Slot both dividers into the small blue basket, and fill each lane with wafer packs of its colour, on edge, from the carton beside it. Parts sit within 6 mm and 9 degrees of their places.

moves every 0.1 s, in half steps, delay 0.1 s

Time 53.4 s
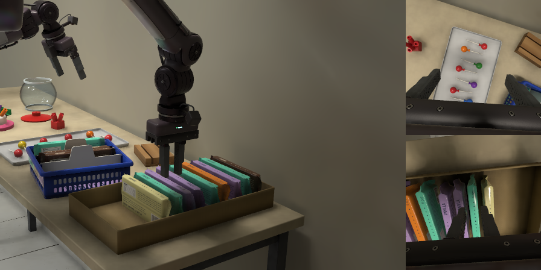C516 R489610544500600500420500440025e460493494 L401583686529593524574494433110e320566619

hold
hold
R496506500494498510500
R494512498485498522500
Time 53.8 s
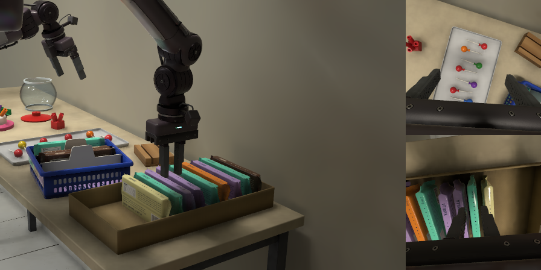C516 R488610544499600499420499440025e460493494 L401583686529593524574494433110e320566619

R496518498475500533500
R496522496469500539500
R494520498475500533500
R494518500483500522500
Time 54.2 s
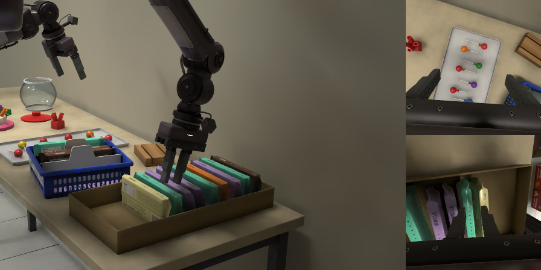C516 R488615544474595481425468442025e474496511 L401583687529593524574494433110e320566619

R494514498492500510500e519520543
R498510500e509514522
R504508502500500500500e506510516
R506506506500500498500
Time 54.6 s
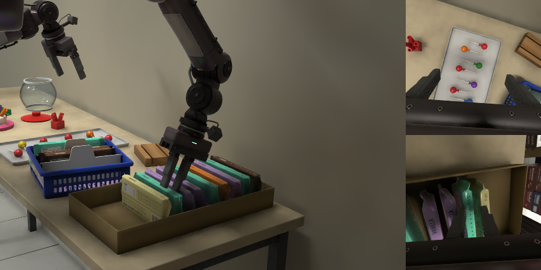C516 R488618544467591476427459445025e479499521 L401583686529593524574494433110e320566619

R504506506506500490500
R500508502517500478500
R496510498525500469500
R496508498529500463500
